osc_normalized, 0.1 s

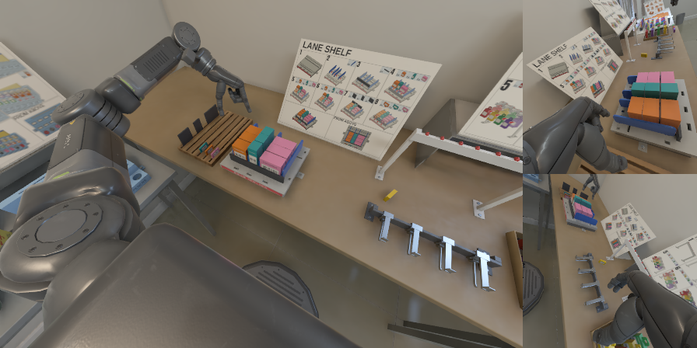R 295 -402 209, 0 1 -100, 71 70 1, 79, tips 15 0 124, 24 94 126, 6 94 125, -10 40 66, -21 39 60. L 490 375 138, -21 -19 -96, -63 78 -2, 55, tips 15 2 124, 15 -93 127, 7 -43 74, -10 -40 66, -21 -39 59. Base. Head 29 52. Camera 84 37 498, 49 30 -82, 49 -87 -3

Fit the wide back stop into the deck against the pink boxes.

[0.000, 0.000, 0.000, 0.000, 0.000, 0.000, -0.65, 0.000, 0.000, 0.000, 0.000, 0.000, 0.000, 0.000, 0.000, 0.000, 0.000, 0.000, 0.000, 0.000, 0.000, 0.000, 0.032, 0.153, -0.034, -0.011, 0.017, 0.202, -0.05, 0.000, 0.000, 0.000, 0.000, 0.006, 0.003, 0.000, 0.000, 0.000, 0.000, 0.000, 0.000, 0.000, 0.000, 0.000, 0.000, 0.000, 0.000, 0.000, 0.000]
